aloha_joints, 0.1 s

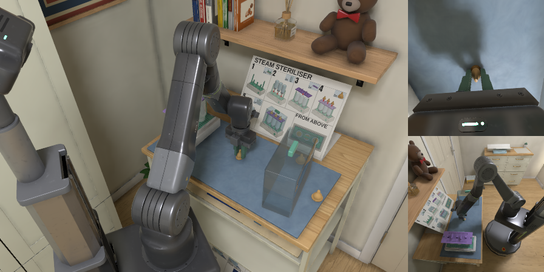R joints -45 49 93 0 38 17, 441 292 786, 0 0 -100, 48 -88 0, 21. Torso joints 424. Base. Camera -7 -545 1698, 26 71 -65, 92 -38 -6
[-0.790, 0.854, 1.625, -0.002, 0.661, 0.293, 0.19, 0.424, 0.000, 0.000, 0.000]

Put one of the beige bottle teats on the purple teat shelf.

[-0.789, 0.844, 1.623, -0.002, 0.672, 0.293, 0.16, 0.424, 0.000, 0.000, 0.000]
